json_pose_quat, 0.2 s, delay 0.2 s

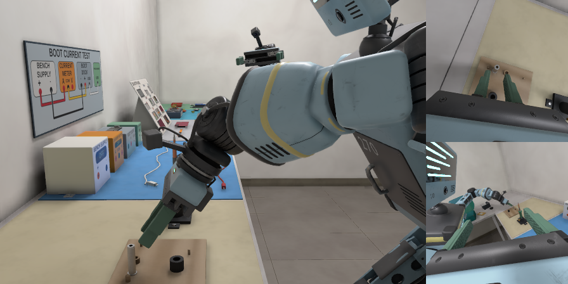R 366 -285 357, 27 96 -8, 95 -28 -12, 110. L 609 300 78, 58 5 -81, 8 -100 0, 29. Camera 513 830 336, -1 -98 -21, -100 1 0
{"right": {"position": [0.366, -0.285, 0.357], "rotation": [0.441, -0.611, -0.410, -0.514], "gripper": 0.110}, "left": {"position": [0.609, 0.300, 0.078], "rotation": [0.012, -0.951, -0.040, -0.307], "gripper": 0.029}}

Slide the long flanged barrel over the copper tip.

{"right": {"position": [0.365, -0.285, 0.357]}, "left": {"position": [0.612, 0.302, 0.076], "rotation": [0.015, -0.950, -0.042, -0.310]}}
